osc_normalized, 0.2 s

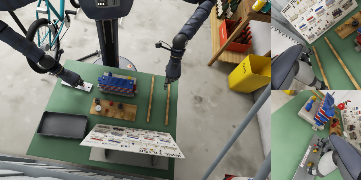R 357 -253 829, 0 0 -100, 47 88 0, 36, tips 15 11 124, 15 81 126, 6 44 72, -10 40 64, -22 39 58. L 491 262 953, 0 0 -100, -94 35 0, 71, tips 15 12 123, 16 -103 125, 6 -44 74, -10 -40 66, -21 -39 59. Camera 892 -66 1751, -41 16 -90, 21 97 8

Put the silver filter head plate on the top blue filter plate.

[0.004, 0.018, 0.178, 0.000, 0.000, 0.000, 0.56, 0.001, 0.026, -0.004, 0.001, -0.033, -0.010, 0.000, 0.000, -0.017, 0.000, 0.000, -0.017, 0.006, 0.000, -0.009, 0.000, 0.000, 0.000, 0.000, 0.000, 0.000, -0.46, 0.000, 0.000, 0.000, 0.000, 0.000, 0.000, 0.000, 0.000, 0.000, 0.000, 0.000, 0.000, 0.000, 0.000, 0.000]
